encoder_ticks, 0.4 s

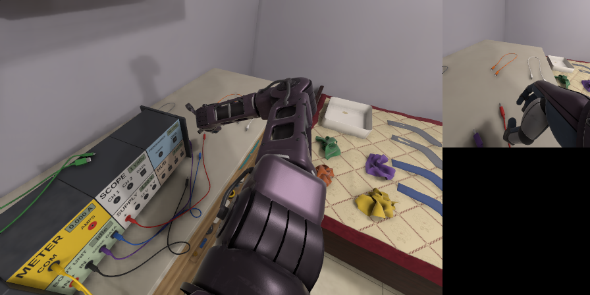R joints 15 94 -42 98 41 -60 150, 399 -588 887, 53 -7 -85, -29 -95 -10, 17, tips 14 19 91, 14 60 92, 5 37 62, -8 34 55, -18 33 50. Torso joints 644. Base. Head -65 44. Camera 84 -78 1368, 30 -64 -70, -91 -42 0
2222,3112,1567,3157,2514,1362,3749,17,14,19,91,14,60,92,5,37,62,-8,34,55,-18,33,50,644,0,0,2048,1308,2554

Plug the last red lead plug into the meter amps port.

2219,2984,1570,3024,2380,1338,3750,17,14,19,91,14,60,92,5,37,63,-8,34,55,-18,33,50,644,0,0,2048,1309,2554
